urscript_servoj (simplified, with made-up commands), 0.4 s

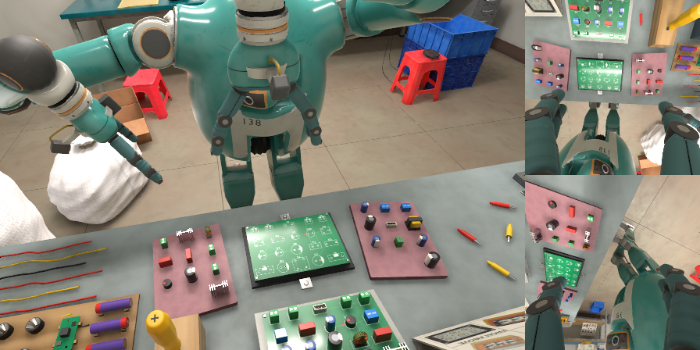R joints 31 81 8 126 -61 103 27, 293 -289 222, -18 37 -91, -90 -45 0, 126, tips 0 -75 146, 12 74 147, -12 74 147. L joints 122 29 -68 79 -72 102 -10, 435 -61 324, 0 0 -100, 0 -100 0, 126, tips 0 75 145, 12 -74 147, -12 -74 147. Torso joints 457. Base. Camera 808 -127 594, -73 11 -67, 19 98 -4
right: servoj([0.5338, 1.4182, 0.1365, 2.1905, -1.0566, 1.8053, 0.4743])
right: rq_move(0)
right: set_thumb([0.000, -0.075, 0.146])
right: set_index([0.012, 0.074, 0.147])
right: set_middle([-0.012, 0.074, 0.147])
left: servoj([2.1335, 0.5094, -1.1783, 1.3736, -1.2606, 1.7780, -0.1820])
left: rq_move(0)
left: set_thumb([0.000, 0.075, 0.145])
left: set_index([0.012, -0.074, 0.147])
left: set_middle([-0.012, -0.074, 0.147])
set_torso([0.457])
set_base([0.000, 0.000, 0.0000])

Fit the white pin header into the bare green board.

right: servoj([0.5029, 1.5446, 0.0867, 2.2408, -1.2772, 1.7939, 0.6754])
left: servoj([2.1319, 0.5087, -1.1790, 1.3735, -1.2610, 1.7769, -0.1825])
